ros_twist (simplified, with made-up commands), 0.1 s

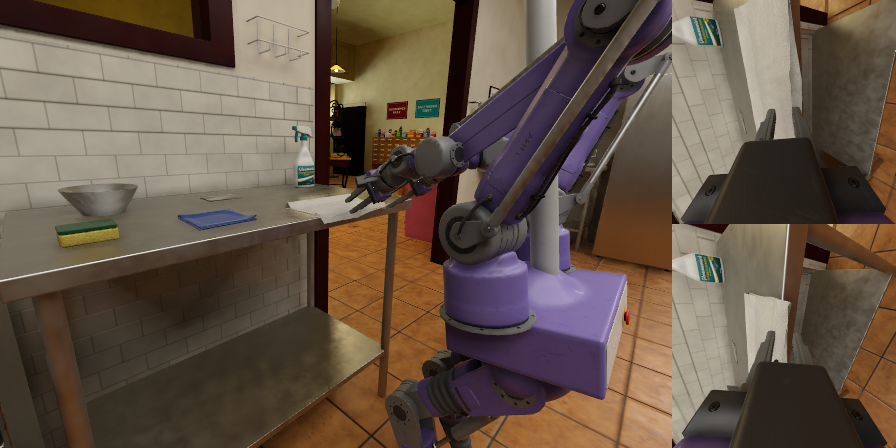R 306 -48 929, 82 0 -58, -58 0 -82, 26. L 329 107 927, 82 -11 -56, -56 -1 -83, 24. Camera -283 774 1102, 69 -68 -25, -70 -71 2

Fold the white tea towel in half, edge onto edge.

right_twist: {linear: {x: 0.000, y: 0.000, z: 0.000}, angular: {x: 0.00, y: 0.00, z: 0.00}}
right_gripper: {position: 0.026}
left_twist: {linear: {x: 0.004, y: 0.000, z: 0.000}, angular: {x: 0.00, y: 0.00, z: 0.00}}
left_gripper: {position: 0.024}
